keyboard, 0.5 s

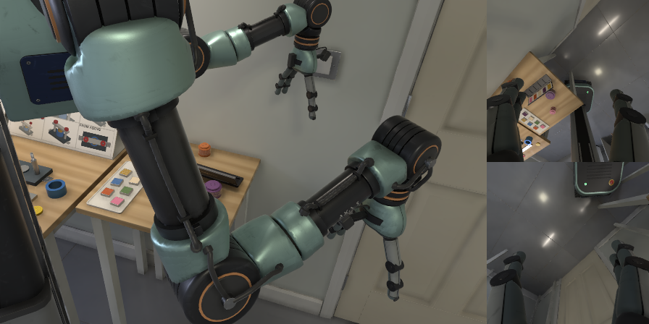R 247 524 462, 0 100 0, -46 0 89, 126, tips 0 -75 146, 12 74 147, -12 74 147. L 174 471 947, 0 100 0, 46 0 -89, 126, tips 0 75 145, 12 -74 147, -12 -74 147. Base. Camera 804, 4 58 81, 100 -7 0

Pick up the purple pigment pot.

R> f12 L> f12
